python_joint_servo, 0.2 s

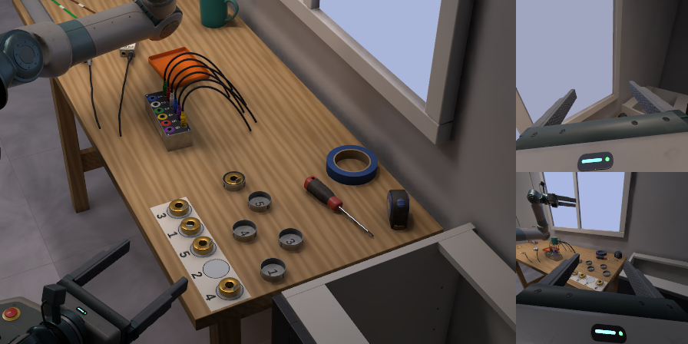R joints 49 26 -12 98 -74 76 -30, 647 -94 1060, 11 99 -9, 98 -12 -13, 107. L joints 28 74 32 136 56 -86 -135, 497 532 1260, 98 19 -7, 20 -97 11, 128. Torso joints 570. Camera 1247 -840 2016, -37 68 -63, 88 48 0
right.servo_j([0.847, 0.450, -0.211, 1.705, -1.286, 1.327, -0.521])
right.gripper.move(0.107)
left.servo_j([0.497, 1.288, 0.565, 2.382, 0.975, -1.496, -2.351])
left.gripper.move(0.128)
torso.move(0.570)

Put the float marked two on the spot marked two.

right.servo_j([0.884, 0.436, -0.321, 1.816, -1.425, 1.281, -0.364])
right.gripper.move(0.096)
left.servo_j([0.497, 1.287, 0.566, 2.382, 0.975, -1.497, -2.352])
